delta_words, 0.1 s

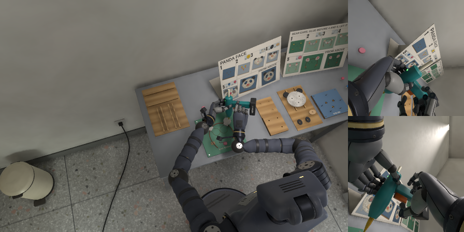R 340 1272 602, 24 39 89, -13 -89 43, 37, tips 15 11 112, 15 83 114, 6 43 74, -10 41 64, -22 39 57. L 288 1278 625, 95 -4 31, 26 -46 -85, 35, tips 17 -24 124, 20 -75 126, 4 -75 125, -13 -75 121, -28 -71 109. Base. Camera 1440, -1 92 40, 100 1 0

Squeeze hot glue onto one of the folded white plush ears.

R left 8 up 19 near 30 tipaway 0 close 1i500500500m500500500r500500502l501500502 L left 2 up 10 tipaway 0 close 15t505459482i500525492m501509498r500503500l501501500 B500500500
